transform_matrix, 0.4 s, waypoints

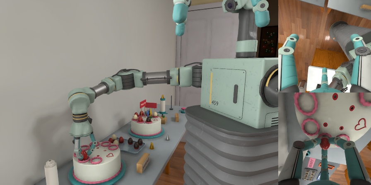R 599 -248 128, -1 0 -100, -58 81 0, 26, tips 0 -20 146, 19 10 146, -19 10 146. L 381 245 582, 0 0 -100, 0 -100 0, 142, tips 0 82 147, 71 -41 147, -71 -41 147. Base. Camera 580 512 522, -29 -94 -18, -95 30 -2
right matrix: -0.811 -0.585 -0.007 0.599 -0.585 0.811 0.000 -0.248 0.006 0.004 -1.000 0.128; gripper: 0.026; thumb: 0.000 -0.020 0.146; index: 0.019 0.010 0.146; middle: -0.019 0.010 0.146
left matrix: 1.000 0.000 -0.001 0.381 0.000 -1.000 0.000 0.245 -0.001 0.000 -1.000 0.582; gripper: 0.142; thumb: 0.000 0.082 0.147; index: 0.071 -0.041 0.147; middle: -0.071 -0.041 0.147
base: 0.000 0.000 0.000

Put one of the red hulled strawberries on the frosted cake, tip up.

right matrix: -0.811 -0.585 -0.005 0.599 -0.585 0.811 0.001 -0.248 0.003 0.003 -1.000 0.125; gripper: 0.011; thumb: 0.000 -0.017 0.145; index: 0.015 0.008 0.145; middle: -0.014 0.007 0.145
left matrix: 1.000 0.000 -0.001 0.381 0.000 -1.000 0.001 0.245 -0.001 -0.001 -1.000 0.582
